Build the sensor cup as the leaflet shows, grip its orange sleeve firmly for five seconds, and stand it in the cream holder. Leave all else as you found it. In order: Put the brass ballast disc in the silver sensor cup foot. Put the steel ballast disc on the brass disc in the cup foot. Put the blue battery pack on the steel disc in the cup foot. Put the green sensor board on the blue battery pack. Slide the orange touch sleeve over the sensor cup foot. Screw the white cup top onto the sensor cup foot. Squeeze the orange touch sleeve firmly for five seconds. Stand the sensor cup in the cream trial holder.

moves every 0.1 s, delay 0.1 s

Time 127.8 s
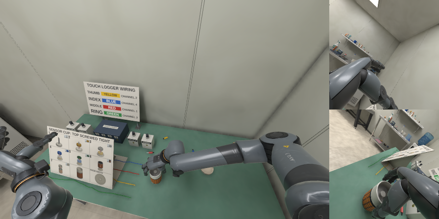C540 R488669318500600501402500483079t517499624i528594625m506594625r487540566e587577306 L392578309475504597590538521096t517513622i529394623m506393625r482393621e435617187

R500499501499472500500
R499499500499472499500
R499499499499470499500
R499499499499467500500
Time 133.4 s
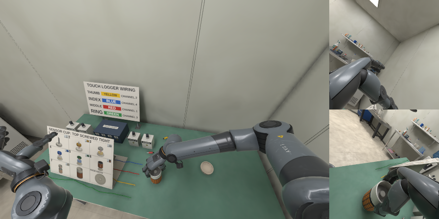C540 R488669318500600500404500471062t516507623i527584624m506585625r487542556e585578306 L392578309475504597590538521096t517513622i529394623m506393625r482393621e435617187

Rt500497500i500503500m500503500
Rt500497500i501506500m500505500r500499504
Rm500504500r500499505
Rt501499500i500503500m500502500r500499505
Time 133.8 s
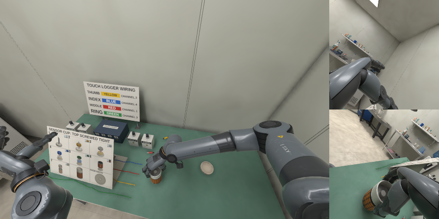C540 R488669317500600499404500471070t516504624i528590625m506590625r487541559e585578306 L392578309475504597590538521096t517513622i529394623m506393625r482393621e435617187

Rr500499506
R500500501501495500500t501496500i500504500m500504500r500499505
R500500501501487500500r500500504
R499499501500480500500t500496500
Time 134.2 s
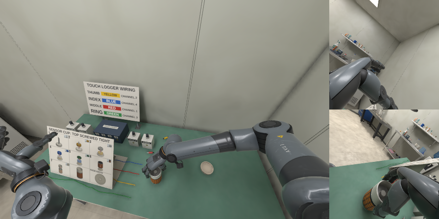C540 R488669318500600500406501466074t517502624i528593625m506593625r487540565e583577307 L392578309475504597590538521096t517513622i529394623m506393625r482393621e435617187

R499499500500475500500r500500501
R499500500500471500500
R500500500500469500500
R500499500500466499500
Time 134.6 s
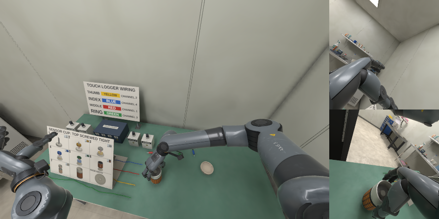C540 R488669318499600501427500432079t517499624i528595625m506595625r487540566e575580309 L392578309475504597590538521096t517513622i529394623m506393625r482393621e435617187

R500500500500463499500t500501500i500499500m500499500
R500500500500461499500t500503500i500498500e464501507
R500500500500459499500t500508501i500496501m500496500r500500498
R500499500500470499500t500501500i500499500m500499500r500500501
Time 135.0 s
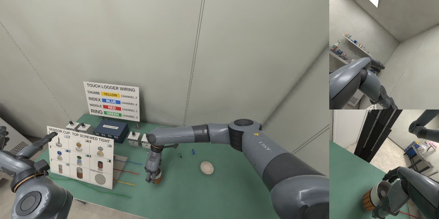C540 R488669317499600500484500401075t517502624i528593625m506593625r487540566e561581312 L392578309475504597590538521096t517513622i529394623m506393625r482393621e435617187

R500500500500487499500r500500501
hold
hold
hold
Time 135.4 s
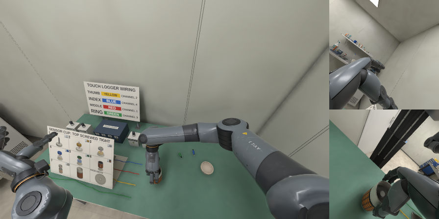C540 R488669318500600500496500400075t517501624i528593625m506593625r487540567e557581312 L392578309475504597590538521096t517513622i529394623m506393625r482393621e435617187

hold
Rt500503500i500496500m500497500
Rt500505500i499494500m500495500
Rt500505500m500495500
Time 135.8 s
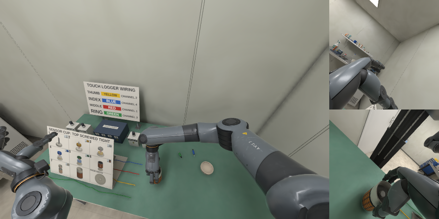C540 R488669318500600500495500400070t517503624i527589625m506590625r487540567e557581312 L392578309475504597590538521096t517513622i529394623m506393625r482393621e435617187

Rt500505500i499494500m500495500
Rt500505500i499494500m500495500
Rt500499500m500495500
Rt500499500i500499500m500495500
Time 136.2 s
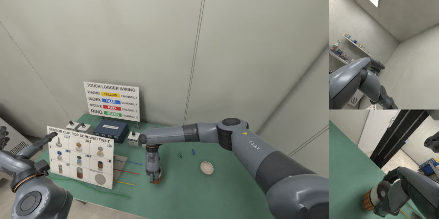C540 R488669318500600500495500400062t517506623i527584625m506585625r487540567e557581312 L392578309475504597590538521096t517513622i529394623m506393625r482393621e435617187

Rt500502500m500499500
Rt500511500i500496500m500498499r500500498
Rt501519499i499492500m500494499r500500497
R500500500500502500500t501523498i499490499m500491498
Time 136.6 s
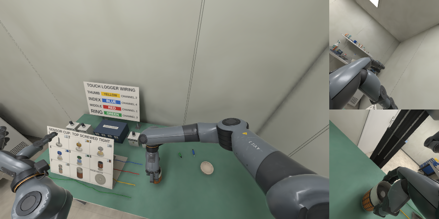C540 R488669318500600500495500400060t517507624i527583625m506584624r487540565e557581312 L392578309475504597590538521096t517513622i529394623m506393625r482393621e435617187

R500501500500508500500t501521498r500500497
R499502499500518500500t501521498i499488499m500489498r500500497e514499499
R499502499500532500500t502521498r500500497
R499502499500543501500r500500497
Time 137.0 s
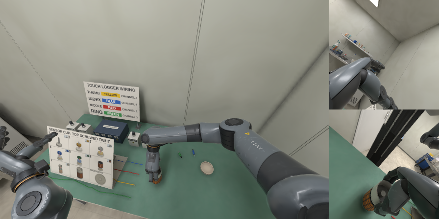C540 R488669318500600500475500403058t516508623i527583624m506583624r487540562e564581312 L392578309475504597590538521096t517513622i529394623m506393625r482393621e435617187

R499502500500543501500m500490499r500500497e537497493
R499502500500539501500
R499502500500534500500r500501498
R499502501500529500500
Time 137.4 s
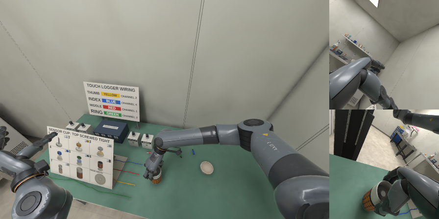C540 R488670318501600500420501440058t516508623i527582625m506583624r487540559e578579309 L392578309475504597590538521096t517513622i529394623m506393625r482393621e434617187

R499502501500526501500e515494496
R499502501501524501500t502522498i499489499r500501499
R499502501501523501500
R499502501500524501500
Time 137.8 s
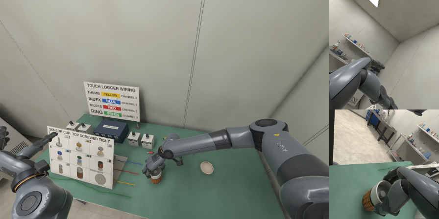C540 R487670318500600500405501469058t517508623i527582625m506583624r487542558e584577307 L392579309475504597590538521096t517513622i529394623m506393625r482393621e435617187

R499502500500525500500r500501499
R499501500500526500500
R499501500500527501500
R499501500501529501500
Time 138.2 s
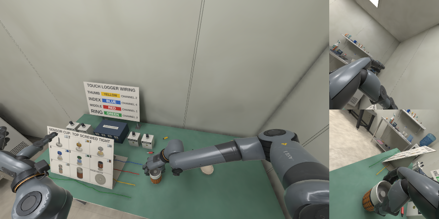C540 R487670318501600500400501507058t517508623i527582624m506583624r486543557e592588297 L392579309475504597590538521096t517513622i529394623m506393625r482393621e435617187

R499501501501530500500
R499501501501531500500
R499501501501532501500
R499501501501535501500e490535465
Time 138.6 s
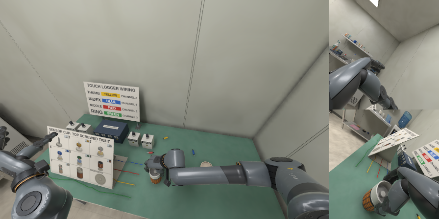C540 R487670318500600500417500556058t516508623i527582624m506583625r486543557e593605281 L392579309475504597590538521096t517513622i529394624m506393625r482393621e435617187

R499501501501539500500
R500501502501542500500
R500501502501546500500e465531468
R500501501501550500500
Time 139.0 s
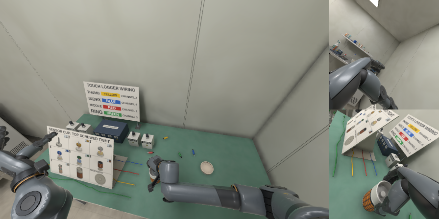C540 R487670319500600500466500594058t516508623i527582624m506583625r486543557e582619267 L392578309475504597590538521096t517513622i529394623m506393625r482393621e435617187

R501501501501550500500e451523476
R501500501501548499500
R501500501501547499500
R502500501501545500500e450506489
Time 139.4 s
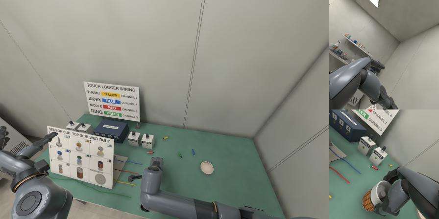C540 R488670319500600500529500596058t516508623i527582624m506583625r486543557e560627257 L392578309475504597590538521096t517513622i529394623m506393625r482393621e435617187

R502500500501544500500
R501500500500539499500e459497499
R501500499500523499500
hold
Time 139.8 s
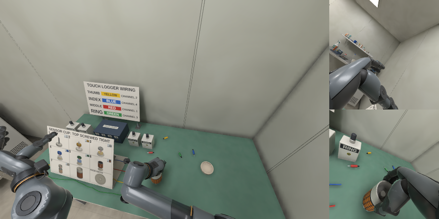C540 R488670319500600500579500562058t516508623i527582625m506583625r486543557e545626256 L392578309475504597590538521096t517513622i529394623m506393625r482393621e435617187

hold
Rt503521498i499490499
Rt501510500i500495500m500495499
Rt499500500i500501500m500501500
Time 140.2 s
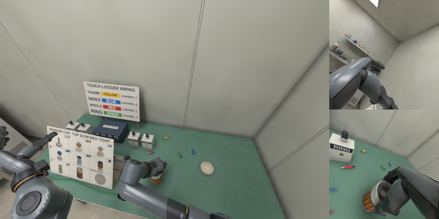C540 R488670319500600500580500560059t517507624i527583625m506583625r486543557e544626255 L392578309475504597590538521096t517513622i529394624m506393625r482393621e435617187

Rt499499500
Rt500498500i500501500m500502500
Rt500498500i500502500m500502500
Rt500497500i500503500m500503500
Rt500496500i501506500m500505500r500499504
Rt500498500r500499505
Ri500503500r500499505
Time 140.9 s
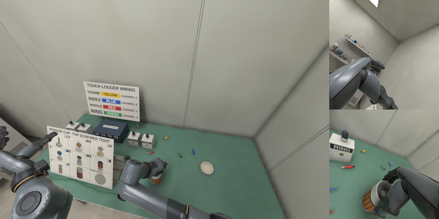C540 R488670319500600500580500560071t516502624i528590625m506590625r487542560e544626256 L392578309475504597590538521096t517513622i529394623m506393625r482393621e435617187

Rr500499505
R500499499500495500500t501496500i500504500m500504500r500499505
R500497499500488500500r500499504
R501497499500474500500e531501506
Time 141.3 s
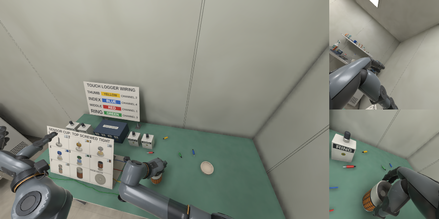C540 R488669319500600500571500571078t517499624i528594625m506594625r487540566e547627256 L392578309475504597590538521096t517513622i529394623m506393625r482393621e435617187

R501499500499458500500
R501500500499450500500
R500500500500447500500e559488518
R499500500500447500500
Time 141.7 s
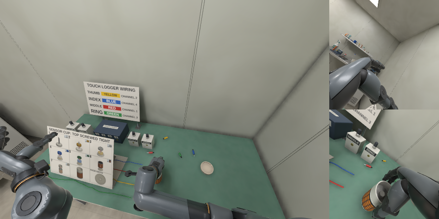C540 R488669319501600500513500599079t517498623i528594625m506594625r487540566e569624262 L392578309476504597590538521096t517513622i529394623m506393625r482393621e435617187

R500501500499447500500e553475525
R500500499499447500500
R500499500499448501500e539463534
R500499500499451501500
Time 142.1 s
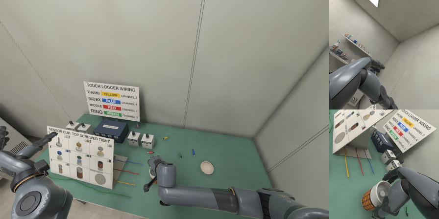C540 R488669318501600500437501578079t517498623i528594625m506594625r487540566e589611274 L392578309476504597590538521096t517513622i529394623m506393625r482393621e435617187

R500499500499456501500
R500500500499460501500
R500499501499464501500
R500499501499467500500
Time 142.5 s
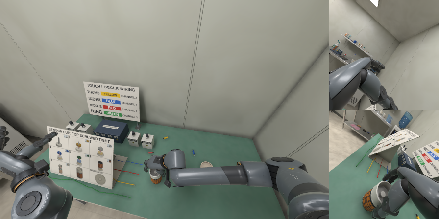C540 R488669318501600501404500526079t517498623i528594625m506594625r487540566e594594291 L392578309475504597590538521096t517513622i529394623m506393625r482393621e435617187

R500499501499468500500e484451543
R500499502499469500500
R501499503499471500500e473458533
R501500502500472499500
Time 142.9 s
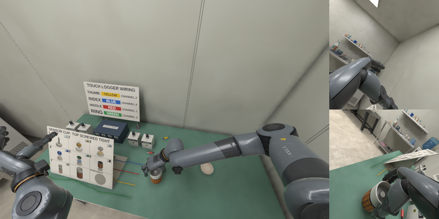C540 R488669318500600501402500480079t517498623i528594625m506594625r487540566e585575307 L392578309475504597590538521096t517513622i529394623m506393625r482393621e435617187

R500499500500472499500
R499498500499471500500
R499499500498470500500
R499500499499465499500
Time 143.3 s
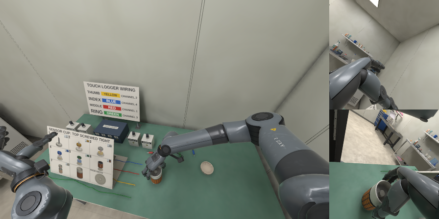C540 R488669318500600501420500440079t517498623i528594625m506594625r487540566e577574311 L392578309475504597590538521096t517513622i529394623m506393625r482393621e435617187

R500500499500458499500
R499499500499452499500
R499499500499449499500t500501500i500499500e454503506
R500499500500447499500t500504500i500498500m500499500
